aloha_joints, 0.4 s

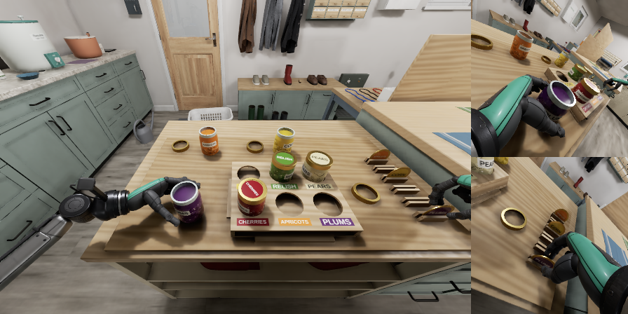R joints 144 123 -120 111 77 -68 -9, 393 -538 69, 0 -1 -100, 100 1 0, 22, tips 15 28 124, 24 66 125, 6 65 125, -10 40 66, -21 39 60. L joints -3 53 0 120 113 -46 9, 413 132 65, -24 -90 -35, -97 26 0, 96, tips 15 10 123, 21 -103 125, 4 -106 125, -12 -106 122, -28 -102 103. Torso joints 183. Base. Head 0 30. Camera 179 0 434, 75 0 -67, 0 -100 0
[-0.055, 0.919, -0.009, 2.100, 1.973, -0.808, 0.163, 1.00, 0.015, 0.010, 0.123, 0.021, -0.103, 0.125, 0.004, -0.106, 0.125, -0.012, -0.106, 0.122, -0.028, -0.102, 0.103, 2.517, 2.148, -2.091, 1.946, 1.345, -1.186, -0.153, 0.23, 0.015, 0.028, 0.124, 0.024, 0.066, 0.125, 0.006, 0.065, 0.125, -0.010, 0.040, 0.066, -0.021, 0.039, 0.060, 0.183, 0.000, 0.000, 0.000, 0.001, 0.524]

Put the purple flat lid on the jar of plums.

[-0.054, 0.919, -0.009, 2.100, 1.973, -0.807, 0.163, 0.83, 0.015, -0.001, 0.125, 0.021, -0.093, 0.125, 0.004, -0.097, 0.125, -0.012, -0.098, 0.122, -0.028, -0.099, 0.105, 2.517, 2.148, -2.091, 1.945, 1.345, -1.186, -0.153, 0.10, 0.015, 0.034, 0.124, 0.024, 0.058, 0.125, 0.006, 0.058, 0.125, -0.010, 0.040, 0.067, -0.021, 0.039, 0.059, 0.183, 0.000, 0.000, 0.000, 0.002, 0.524]
